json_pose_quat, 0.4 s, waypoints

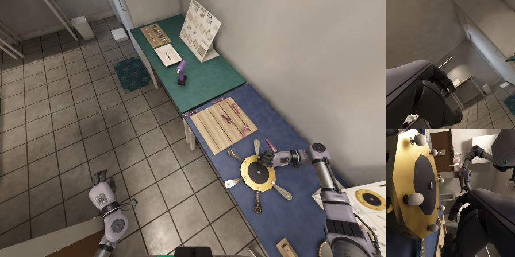R 378 -378 55, 50 60 -63, -59 76 26, 12, tips 15 27 109, 23 66 109, 5 43 74, -11 40 66, -27 38 59. L 261 400 144, 63 44 -64, -53 -37 -77, 34, tips 15 -22 125, 23 -72 125, 5 -72 125, -11 -40 66, -27 -38 59. Base. Head 0 66. Camera 220 0 786, 41 0 -91, 0 -100 0
{"right": {"position": [0.378, -0.378, 0.055], "rotation": [0.354, -0.238, 0.870, 0.247], "gripper": 0.012, "thumb": [0.015, 0.027, 0.109], "index": [0.023, 0.066, 0.109], "middle": [0.005, 0.043, 0.074], "ring": [-0.011, 0.040, 0.066], "little": [-0.027, 0.038, 0.059]}, "left": {"position": [0.261, 0.400, 0.144], "rotation": [0.376, -0.804, 0.418, -0.194], "gripper": 0.034, "thumb": [0.015, -0.022, 0.125], "index": [0.023, -0.072, 0.125], "middle": [0.005, -0.072, 0.125], "ring": [-0.011, -0.040, 0.066], "little": [-0.027, -0.038, 0.059]}, "base": [0.000, 0.000, 0.000], "head": [0.001, 1.150]}

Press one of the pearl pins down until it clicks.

{"right": {"position": [0.378, -0.378, 0.065], "rotation": [0.358, -0.240, 0.869, 0.244], "thumb": [0.015, 0.026, 0.108], "index": [0.023, 0.067, 0.109], "middle": [0.005, 0.044, 0.074]}, "left": {"gripper": 0.035, "little": [-0.027, -0.038, 0.058]}, "base": [-0.001, 0.000, 0.000]}
